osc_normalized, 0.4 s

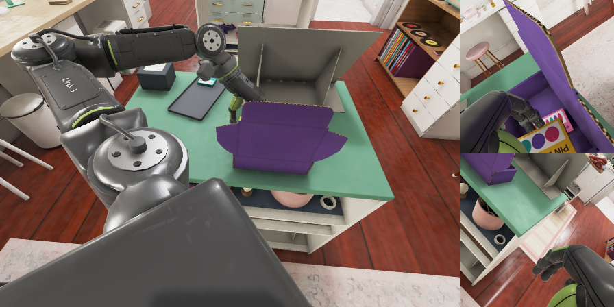R 498 -216 913, 0 -1 -100, 41 91 -1, 66, tips 15 6 124, 24 88 126, 6 87 125, -10 40 66, -22 39 60. L 307 374 846, -12 -13 -98, -74 67 1, 45, tips 15 -16 124, 23 -75 125, 6 -76 125, -10 -42 56, -22 -41 51. Base. Head 58 52. Camera 60 64 1230, 33 52 -79, 85 -53 0

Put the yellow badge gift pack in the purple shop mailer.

[0.010, -0.001, -0.006, 0.000, 0.003, 0.000, -0.37, 0.000, 0.000, 0.000, 0.000, 0.000, 0.000, 0.000, 0.000, 0.000, 0.000, 0.000, 0.000, 0.000, 0.000, 0.000, 0.271, -0.252, -0.022, 0.001, 0.005, -0.054, 0.38, 0.000, 0.000, 0.000, 0.000, 0.000, 0.000, 0.000, 0.000, 0.000, 0.000, 0.000, 0.000, 0.000, 0.000, 0.000, 0.000, 0.000, 0.000, 0.000, 0.000]
